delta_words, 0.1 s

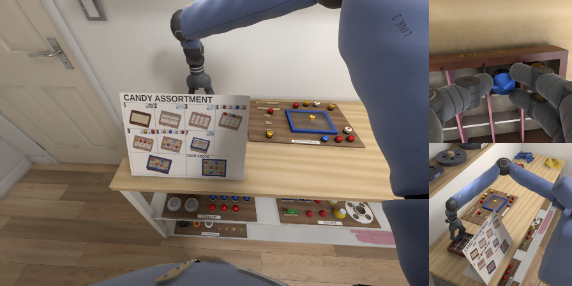R -57 497 685, 9 100 -1, 98 -9 -18, 18, tips 0 -20 176, 15 20 178, -15 21 177. Base. Camera 554, 0 75 67, 100 0 0

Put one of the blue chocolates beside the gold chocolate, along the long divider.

R right 0 open 2t500499500i500502500m500502500 B500500500
